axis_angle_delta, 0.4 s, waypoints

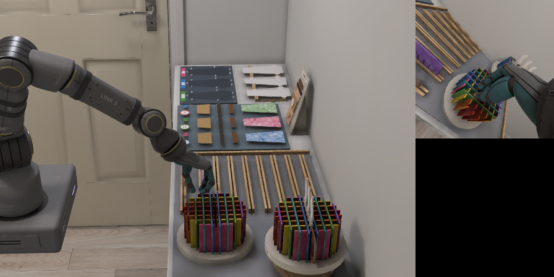R 500 -25 941, 0 0 -100, 100 1 0, 7, tips 13 29 105, 18 48 106, 3 50 105. Base. Camera 491 -1344 1811, 2 87 -49, 100 -3 0

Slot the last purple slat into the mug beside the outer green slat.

position: 1.3 13.8 -3.3; rotation: -0.04 0.11 -0.99 0.6; gripper: 1.2; thumb: 0.0 -0.1 0.0; index: 0.0 0.4 0.0; middle: 0.0 0.1 0.0
base: 0.0 0.0 0.0
